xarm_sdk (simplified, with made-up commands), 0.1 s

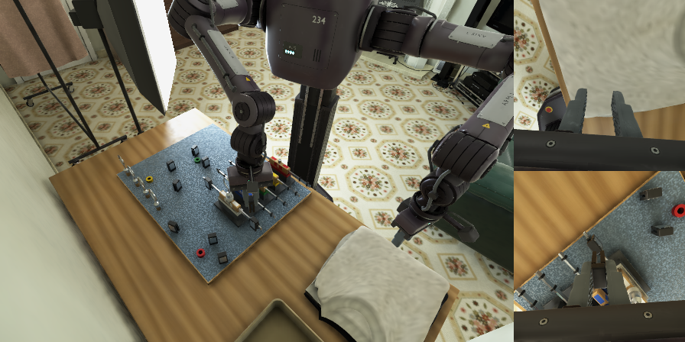R 518 40 932, 5 5 -100, 64 -77 0, 14. L 427 431 926, 0 0 -100, 85 -53 0, 28. Base. Camera 913 281 1542, -60 -34 -73, -49 87 0
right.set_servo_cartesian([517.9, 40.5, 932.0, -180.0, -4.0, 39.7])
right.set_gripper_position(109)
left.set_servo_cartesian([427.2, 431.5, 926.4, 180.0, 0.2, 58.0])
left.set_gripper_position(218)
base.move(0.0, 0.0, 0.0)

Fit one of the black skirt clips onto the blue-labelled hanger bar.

right.set_servo_cartesian([505.5, 49.5, 923.2, -180.0, -4.5, 48.8])
right.set_gripper_position(2)
left.set_servo_cartesian([427.2, 431.7, 926.0, 180.0, 0.2, 58.0])
